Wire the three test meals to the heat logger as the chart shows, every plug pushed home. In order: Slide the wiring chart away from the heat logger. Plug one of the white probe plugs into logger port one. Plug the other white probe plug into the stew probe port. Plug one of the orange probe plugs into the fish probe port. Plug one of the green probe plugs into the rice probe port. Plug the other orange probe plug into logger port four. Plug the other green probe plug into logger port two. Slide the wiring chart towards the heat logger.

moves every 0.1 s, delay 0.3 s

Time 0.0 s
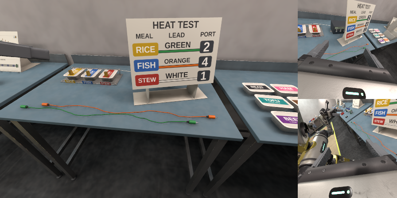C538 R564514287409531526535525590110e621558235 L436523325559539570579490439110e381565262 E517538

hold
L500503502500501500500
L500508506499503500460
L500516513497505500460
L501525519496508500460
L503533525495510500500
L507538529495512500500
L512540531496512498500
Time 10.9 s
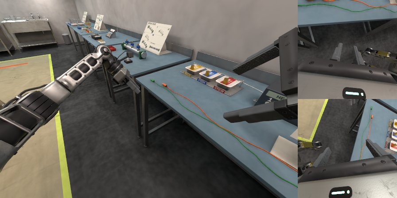C538 R541535301467579552544464582110e614537259 L488582372564577492513480403032e421558314 E517538

B500500549
L501500500 B500500543
B500500536
R500500499 L501500500 B500500527
R501500499 B500500518
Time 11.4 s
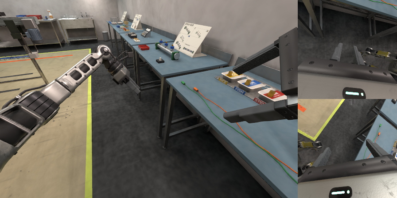C538 R541535301467579552544464582110e614537259 L488582372564577492513480403032e421558314 E517538

B500500510
L501500500 B501500504
B506500502
B514500503
L500501501500501500500 B523500505
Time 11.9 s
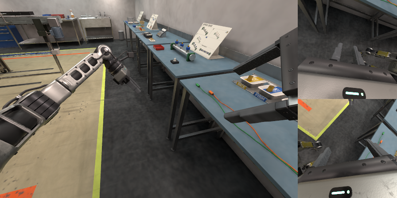C538 R542535301467579552544464582110e614537258 L488582372564577492513480403032e422558314 E517538

B531500507
L501500501500500500500 B537500509
B544500510
B550501512
L500501501 B555501513
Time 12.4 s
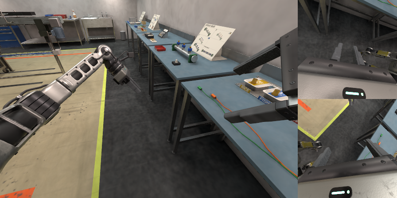C538 R542535301467579552544464582110e614537259 L488582372564577492512480403032e422558315 E517538

B560501514
B564501515
B567501516
B569501516
B571501516
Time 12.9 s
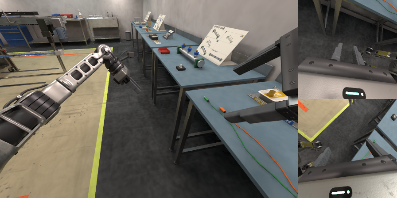C538 R542535301467579552544464582110e614537259 L489582372564577492512480403032e422558315 E517538

B571501517
B571501517
B570501516
B568501515
B564501515
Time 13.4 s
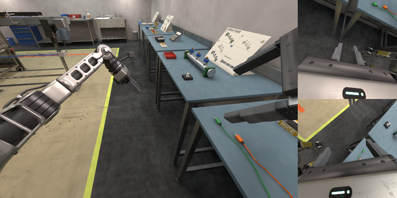C538 R542535301467579552544464582110e614537258 L488582372564577492512480403032e422558314 E517538

B560501515
B556501513
B551500512
B545500510
B538500509
